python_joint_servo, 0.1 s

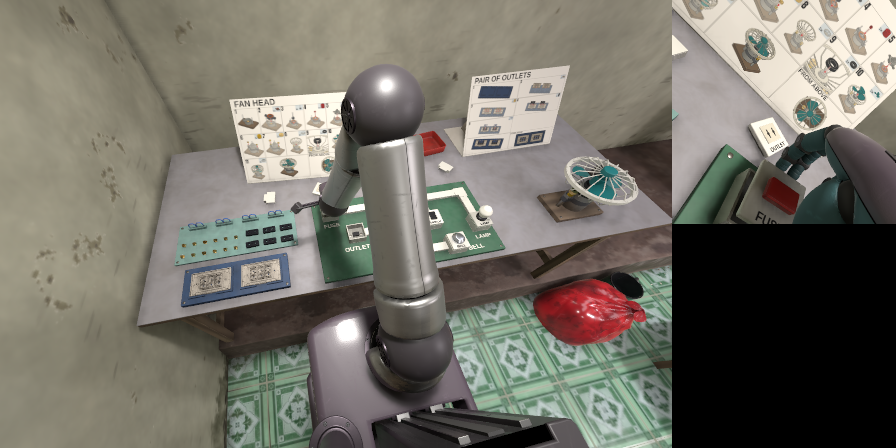R joints -6 42 5 117 34 -27 -30, 553 53 893, 13 -12 -99, 99 -1 13, 53, tips 16 13 124, 23 81 125, 7 81 125, -10 43 55, -22 42 51. Torso joints 734. Base. Camera 12 140 1607, 54 -11 -84, -20 -98 0
arm.servo_j([-0.097, 0.725, 0.089, 2.048, 0.588, -0.469, -0.526])
arm.gripper.move(0.053)
arm.move_thumb(0.016, 0.013, 0.124)
arm.move_index(0.023, 0.081, 0.125)
arm.move_middle(0.007, 0.081, 0.125)
arm.move_ring(-0.010, 0.043, 0.055)
arm.move_little(-0.022, 0.042, 0.051)
torso.move(0.734)
base.move(0.000, 0.000, 0.000)

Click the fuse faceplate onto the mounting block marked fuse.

arm.servo_j([-0.094, 0.733, 0.092, 2.047, 0.582, -0.475, -0.522])
arm.gripper.move(0.038)
arm.move_thumb(0.017, 0.027, 0.123)
arm.move_index(0.023, 0.075, 0.125)
arm.move_middle(0.006, 0.075, 0.124)
arm.move_ring(-0.010, 0.044, 0.055)
